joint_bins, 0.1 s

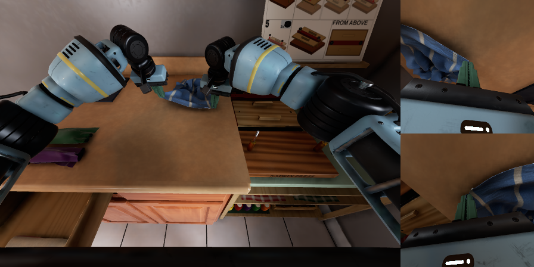R joints 122 6 -87 51 83 -87 61, 675 -58 915, 15 0 -99, 27 96 4, 2. L joints 113 25 -66 73 68 -88 40, 689 159 957, 36 -12 -93, 7 99 -10, 1. Torso joints 360. Base. Head 0 49. Camera 208 0 1259, 66 0 -75, 0 -100 0

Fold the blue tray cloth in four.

129 128 128 128 128 127 128 2 128 128 128 128 128 128 128 0 128 128 128 128 128 128
